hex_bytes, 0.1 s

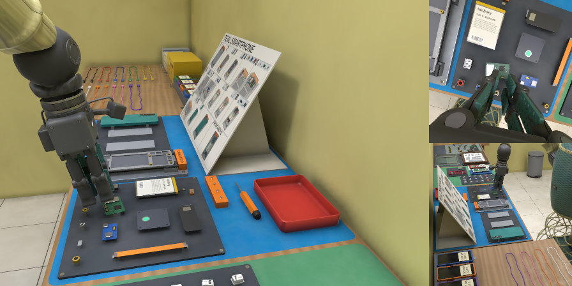R -198 307 507, 17 98 5, 23 1 -97, 16. Camera 359, 1 39 92, 100 -2 0

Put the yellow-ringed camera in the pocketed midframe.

7F780781A8008007FFDCA
